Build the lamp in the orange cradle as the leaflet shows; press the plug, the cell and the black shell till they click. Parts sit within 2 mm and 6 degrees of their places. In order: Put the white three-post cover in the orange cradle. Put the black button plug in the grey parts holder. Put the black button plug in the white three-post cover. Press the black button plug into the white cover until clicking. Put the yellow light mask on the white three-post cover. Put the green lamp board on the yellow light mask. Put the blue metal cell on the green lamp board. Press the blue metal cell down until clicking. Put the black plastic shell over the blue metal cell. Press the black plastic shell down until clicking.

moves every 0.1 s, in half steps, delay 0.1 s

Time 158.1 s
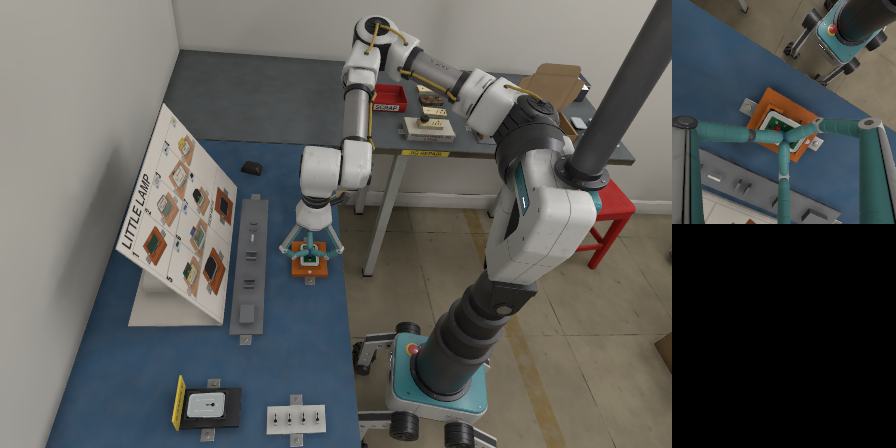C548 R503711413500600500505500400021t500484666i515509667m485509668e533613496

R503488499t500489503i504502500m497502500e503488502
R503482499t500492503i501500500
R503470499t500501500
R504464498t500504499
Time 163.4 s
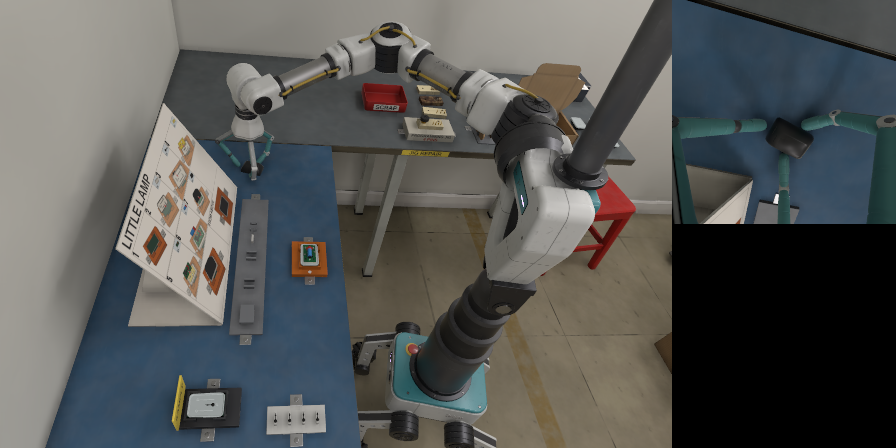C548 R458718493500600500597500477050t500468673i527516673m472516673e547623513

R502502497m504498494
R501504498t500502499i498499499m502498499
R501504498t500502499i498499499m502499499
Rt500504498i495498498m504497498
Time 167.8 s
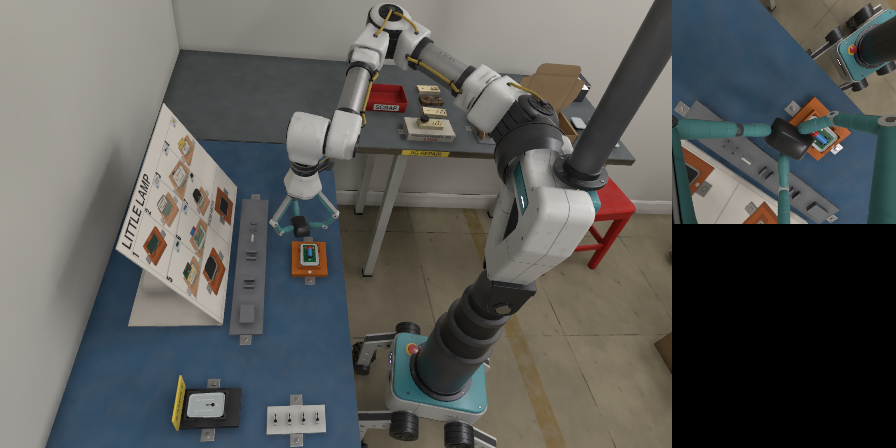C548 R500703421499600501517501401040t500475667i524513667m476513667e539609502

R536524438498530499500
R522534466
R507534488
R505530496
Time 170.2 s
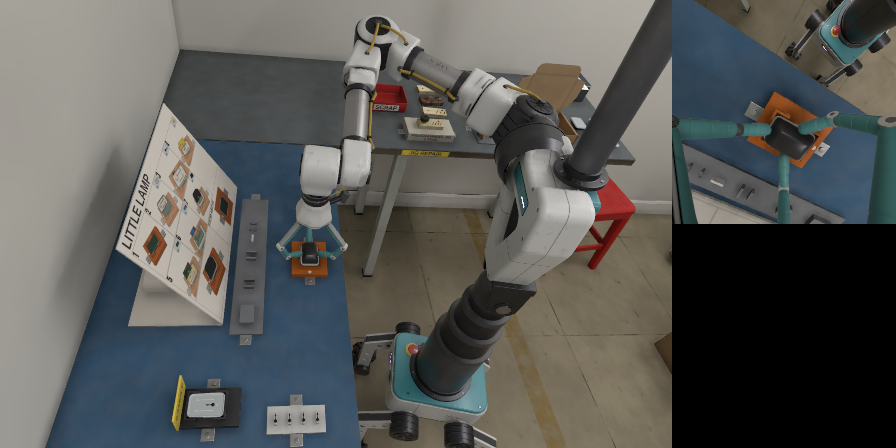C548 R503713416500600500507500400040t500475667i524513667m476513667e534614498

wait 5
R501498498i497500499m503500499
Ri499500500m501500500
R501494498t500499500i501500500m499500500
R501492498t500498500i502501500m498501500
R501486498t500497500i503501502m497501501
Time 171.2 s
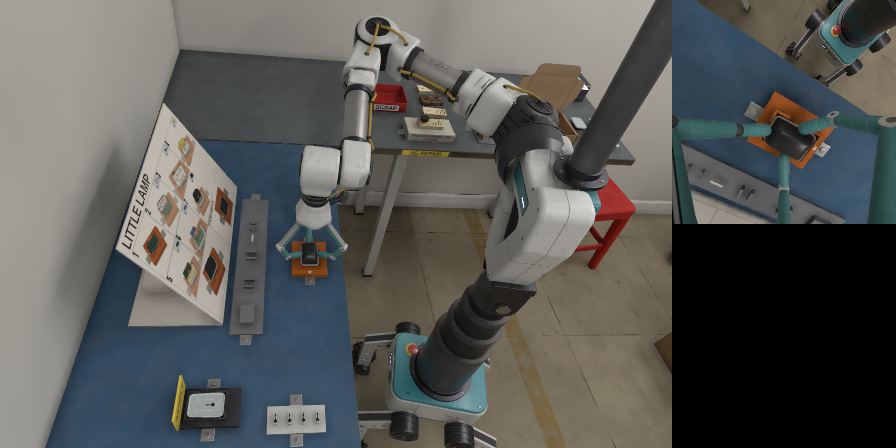C548 R503713416500600500507500400041t500475667i524514667m476513667e535614498

R504480498t500495503i503502504m497502503
R502468497i501501503
R502462497
R501464498t500499501
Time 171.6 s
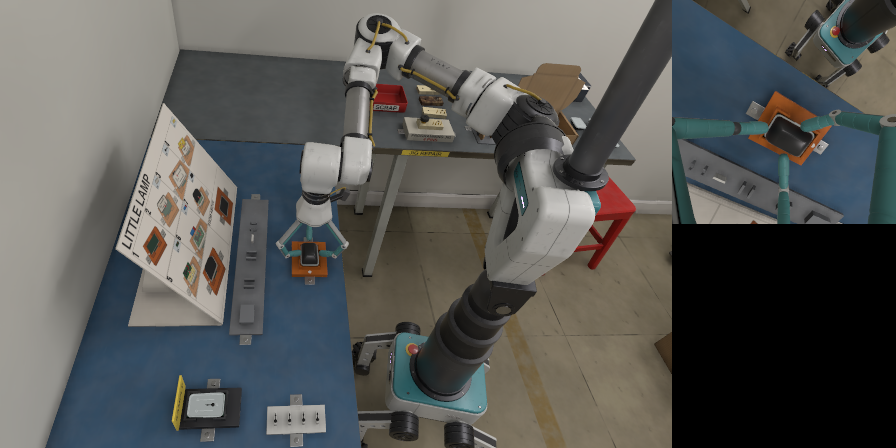C548 R503710416500600500507500400050t500469670i527515671m473515670e535612499

R503472499
hold
hold
hold
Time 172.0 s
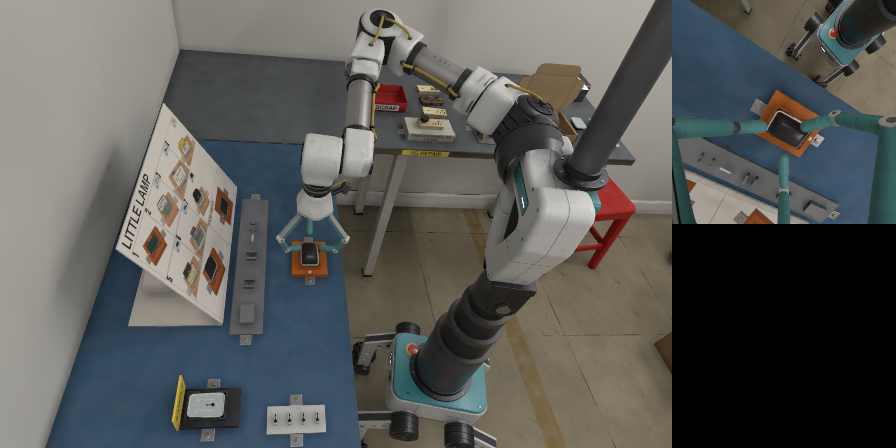C548 R503705416500600500507500400050t500469670i527515671m472516670e536610499

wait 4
R500498496t500505497i496498497m505498497
hold
R501500494m504498498
Rt500504499i497498499m503498499
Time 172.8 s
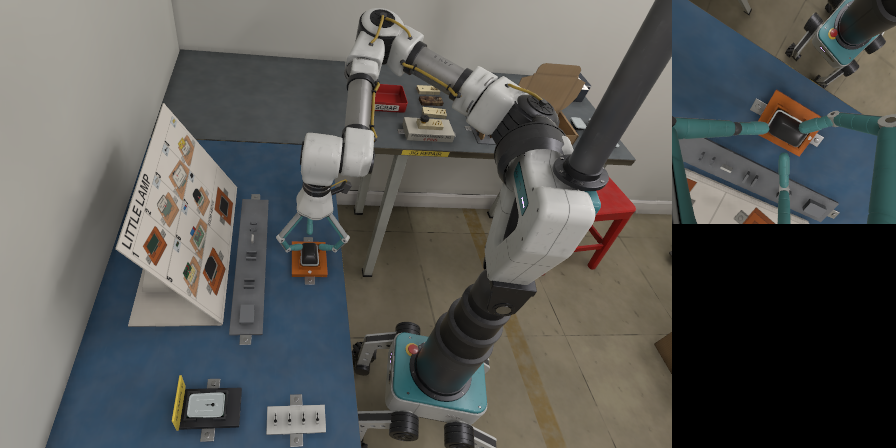C548 R503705416500600500507500400041t500473668i524514668m477514668e535610499

R501500494t500505500i495497500m504497500
R501500494m504497500
Rt500504500i496498500m504498500
R502500492t500505500i495497500m504498500e499492497
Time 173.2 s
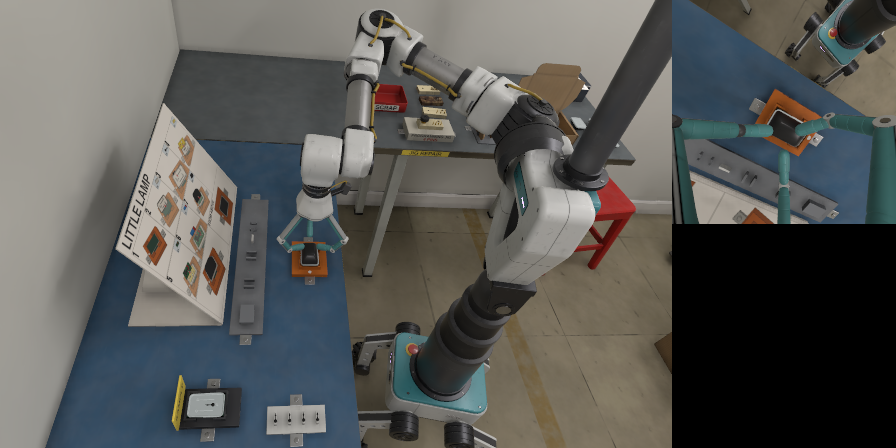C548 R503706415500600500507500400030t500479667i519511668m481511667e535611498

R502502492t500505500m504498500e497498494
R503504490t500505500i496497500m504498500
R502512492t500505500i495497500m504498500
R503520495t500505500m504498500
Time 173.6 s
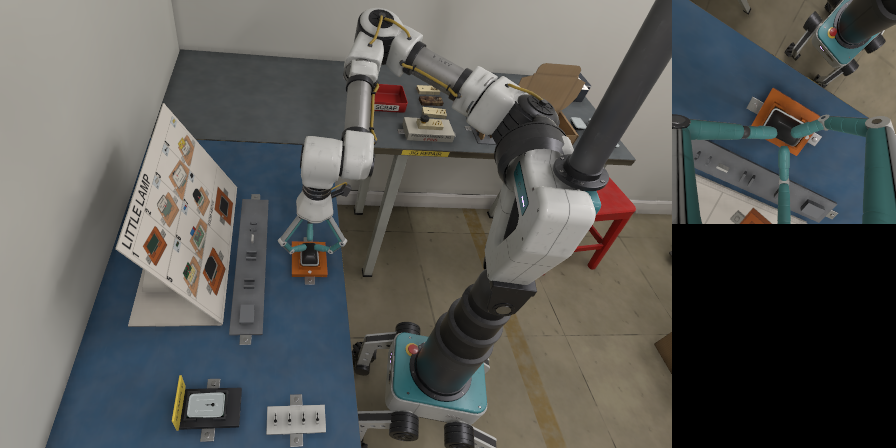C548 R503706414500600500507500400019t500484667i514508668m486509667e534610497

R502524497t500505500i495498500m504497500
R502524497t500505500i495498500m504497500
R501524498t500504501i496498500m504497500
R501530498501500498500t500503502i496498501m504498501
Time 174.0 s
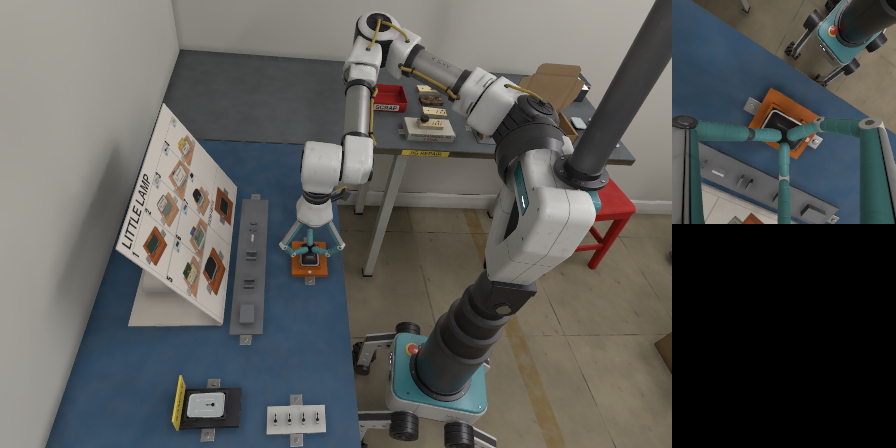C548 R503709414499600500507500400005t500492665i508505666m491505667e534612497

R501536498t500502502i497498501m504498501
R503538499t500502502
R504538498t500502503i497498502m503498502
hold
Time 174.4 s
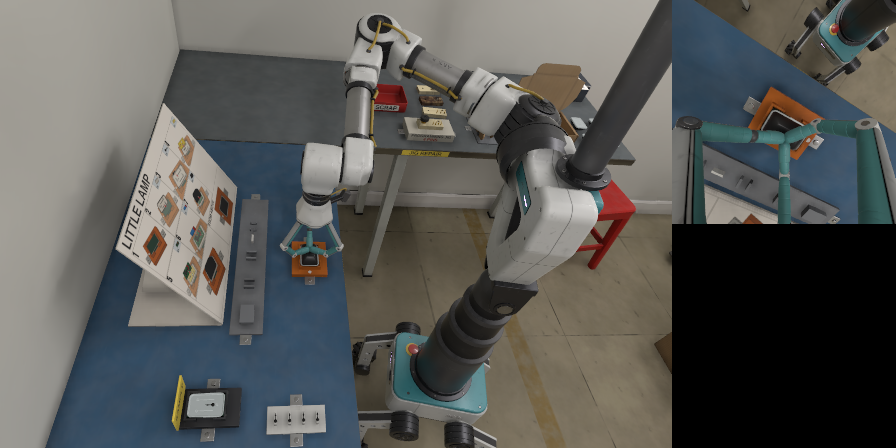C548 R503710414499600500507500400000t500495664i506504664m494504665e534613497

Ri498499503
Ri498499503
hold
Rm502498502
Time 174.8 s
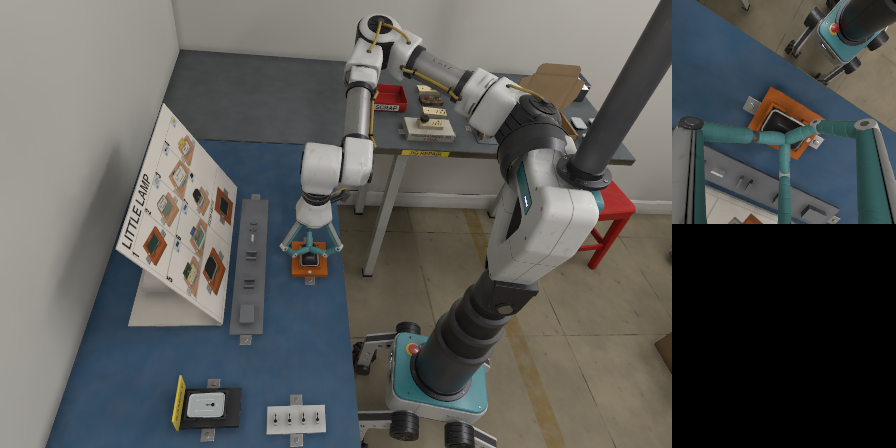C548 R503710414499600499507499400000t500496664i505503664m494504665e534613496

hold
hold
R505522499t500493504i505502503m496501502
R505510499t500485505i511506504m490505503
R505502499t500476505i519510504m483509503
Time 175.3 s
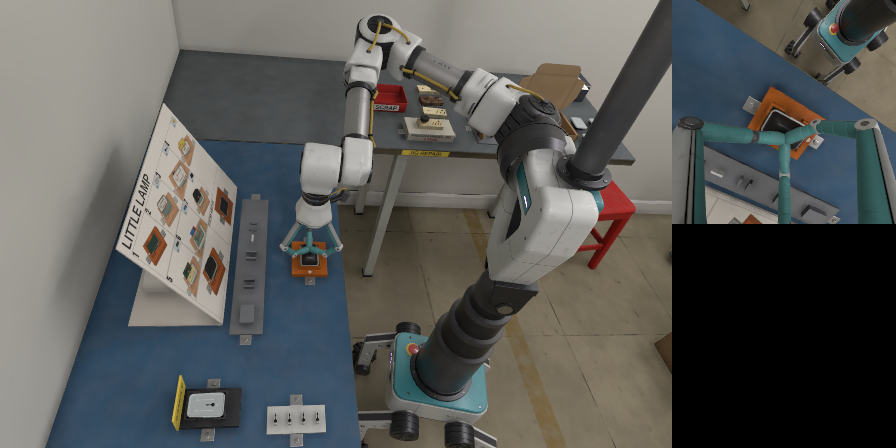C548 R503710414500600499507499400001t500495663i506504664m493504664e533613496

R507494500t500470506i524514505m477513504
R506492501t500474505i521512504m480511503
R505492503t500485504i512507502m494504501
R503484499t500503499i497498499m504498499
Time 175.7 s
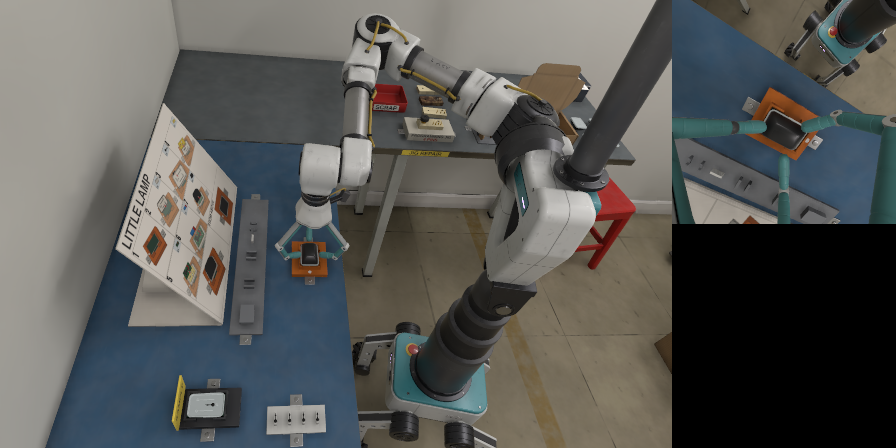C548 R503709414500600500507500400055t500467669i531518669m470517668e534612497

R504480498t500506498i492496498m507496499e505482503
R502472497i492496499e505482503
R502466497t500504500i496498500e507476504
R501468498e505486503
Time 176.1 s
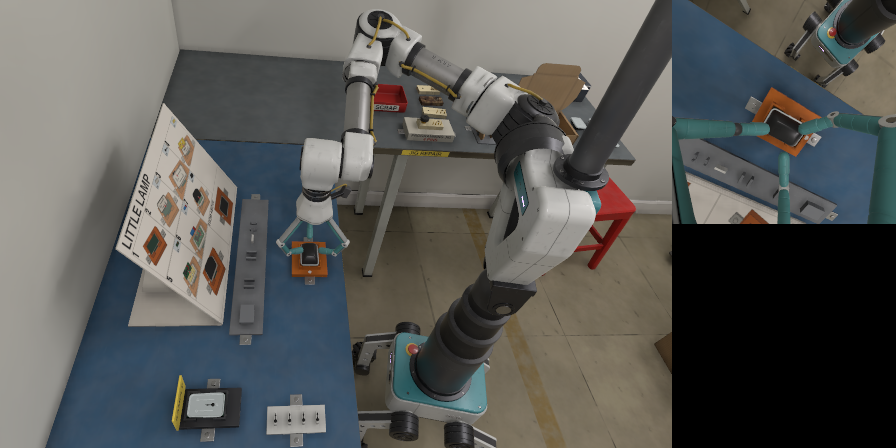C548 R503705414500600500507500400040t500473667i523514668m477513667e534609497

R501474498t500501500e506488506
hold
hold
hold
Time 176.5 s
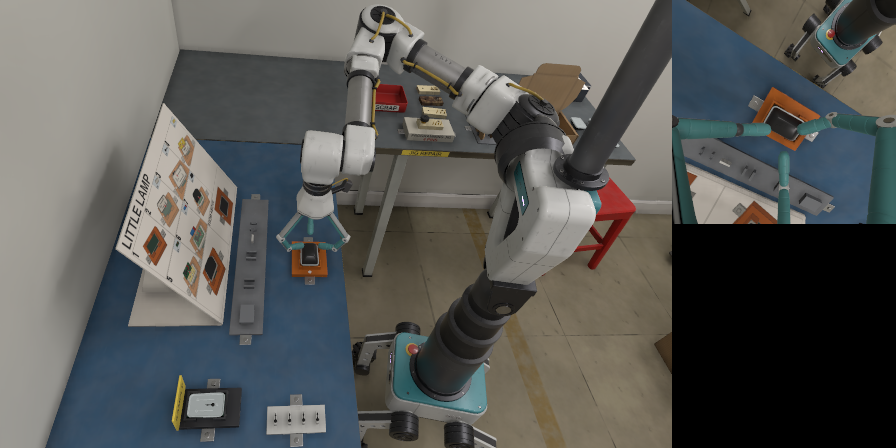C548 R503702414500600500507500400039t500474667i522513668m477513667e535608497

hold
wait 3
R501486498t500494503i505503503m496503503
R501470498t500489518i510505518m491506518
R505442499t500488530i509505529m491505529
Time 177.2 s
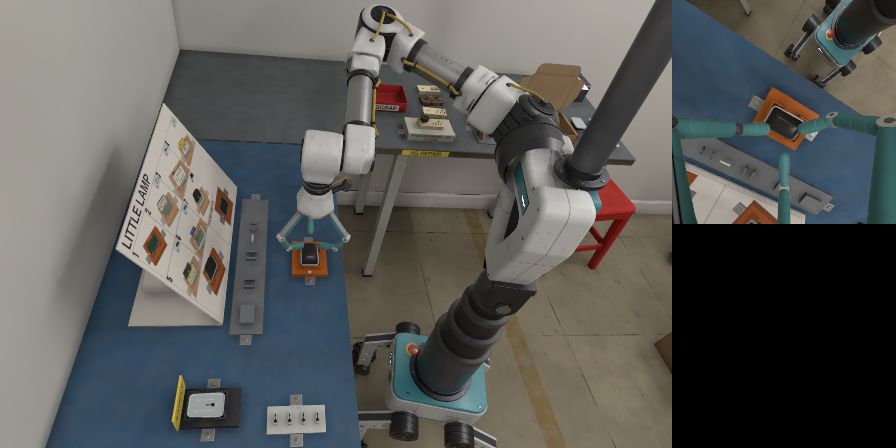C548 R503701414500600500507500400050t500468673i527516673m473516673e535607497

R512420500t500490524i508504523m492504523
R523404504t500485513i514508514m485508514e528446516
R535400507t500480504i517510505m483510505
R545408510t500478502i519511503m481511503
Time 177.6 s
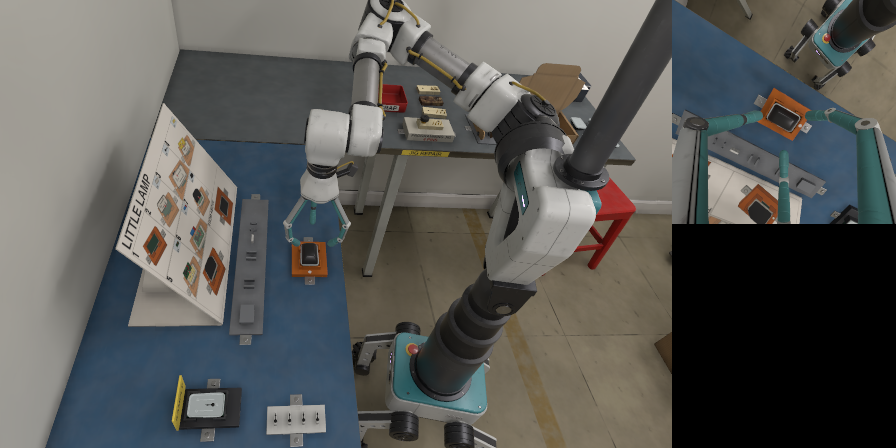C548 R506687415500600500507500400090t500449699i545526699m455526699e539599499

R546422508t500481501i517510501m484510501
R537442508t500484500i515509500m485509500
R526460503
R515478502
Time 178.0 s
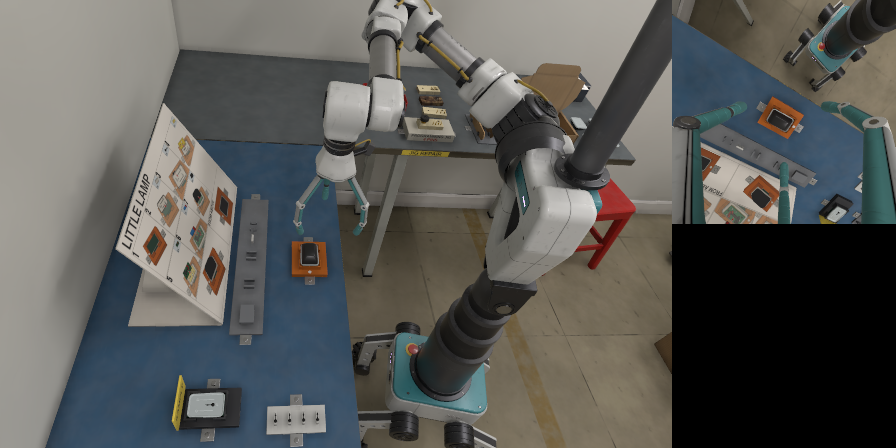C548 R512676416500600500507500400135t500426700i564537700m436537700e543593502

R507488500
hold
hold
R502498497
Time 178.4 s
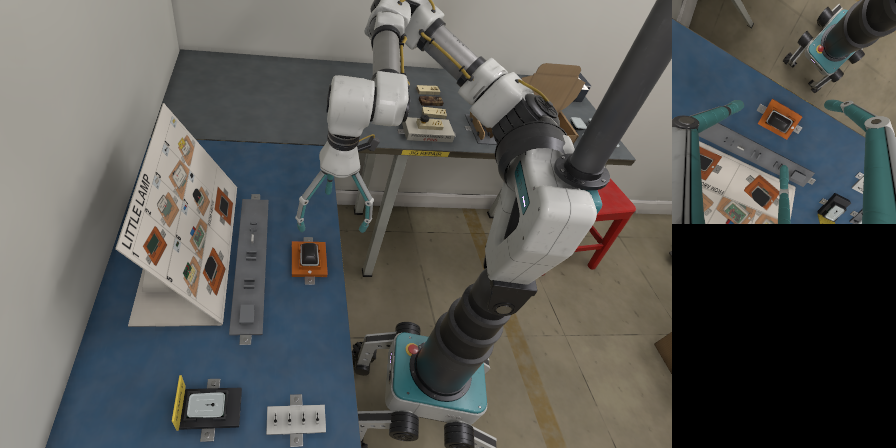C548 R513675416500600500507500400137t500425700i565538700m435538699e544593502

hold
hold
hold
hold
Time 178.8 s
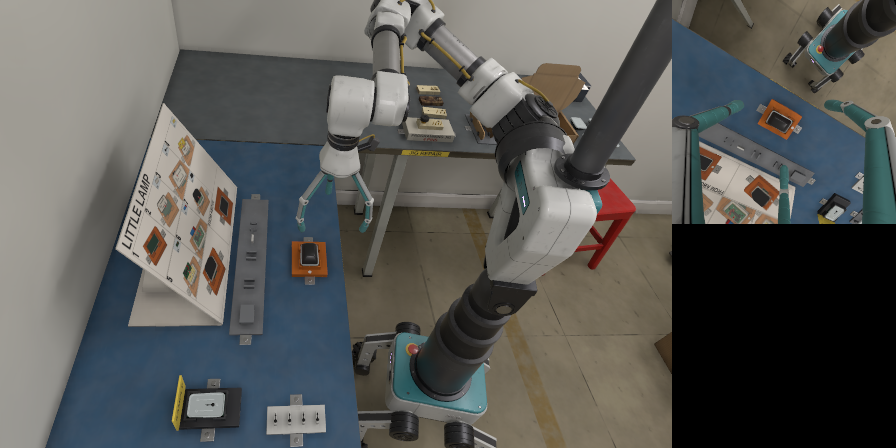C548 R513675416500600500507500400137t500425700i565538700m435538699e544593502

hold
hold
hold
hold
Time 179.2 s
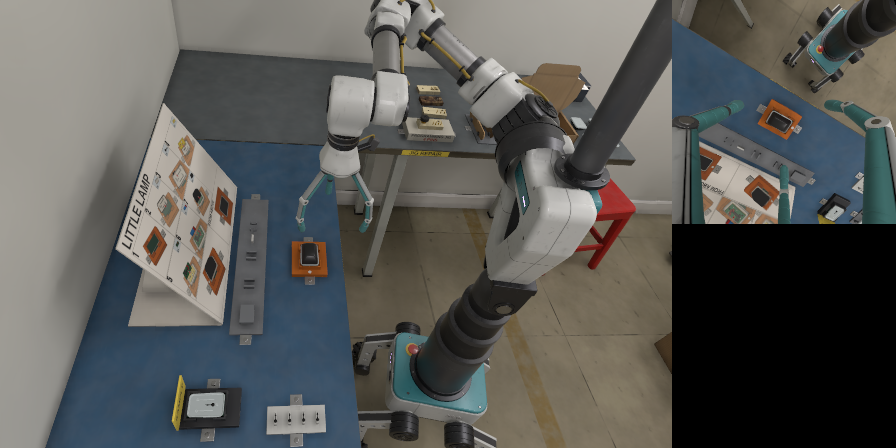C548 R513675416500600500507500400137t500425700i565538700m435538699e543593502

done
